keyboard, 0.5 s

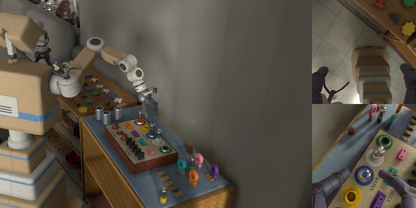R 39 885 1584, 45 85 -28, -52 -1 -85, 52, tips 0 -34 146, 0 34 147. L -627 824 1920, 0 100 0, 97 0 -23, 126, tips 0 75 146, 0 -74 147. Base. Camera 1079, 3 46 89, 100 -6 0

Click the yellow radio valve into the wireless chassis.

R> a1 r1 x1 L> a1 B -39 -34 2.0
